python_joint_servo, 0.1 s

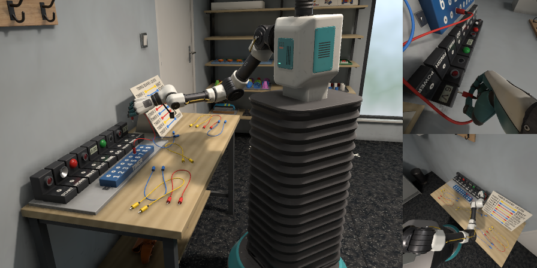R joints 5 41 84 16 -20 -43, 545 -570 868, 54 -70 -47, 81 58 5, 1, tips 18 35 106, 18 57 108, 6 45 62, -10 43 56, -22 42 51. Torso joints 336. Base. Camera 878 947 1307, -40 -85 -34, -90 44 -3
arm.servo_j([0.089, 0.718, 1.460, 0.286, -0.346, -0.757])
arm.gripper.move(0.001)
arm.move_thumb(0.018, 0.035, 0.106)
arm.move_index(0.018, 0.057, 0.108)
arm.move_middle(0.006, 0.045, 0.062)
arm.move_ring(-0.010, 0.043, 0.056)
arm.move_little(-0.022, 0.042, 0.051)
torso.move(0.336)
base.move(0.000, 0.000, 0.000)

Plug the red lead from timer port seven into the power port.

arm.servo_j([0.127, 0.689, 1.374, 0.452, -0.285, -1.033])
arm.gripper.move(0.000)
arm.move_thumb(0.019, 0.044, 0.102)
arm.move_index(0.020, 0.049, 0.104)
arm.move_middle(0.006, 0.045, 0.063)
arm.move_ring(-0.010, 0.043, 0.055)
arm.move_little(-0.021, 0.041, 0.051)
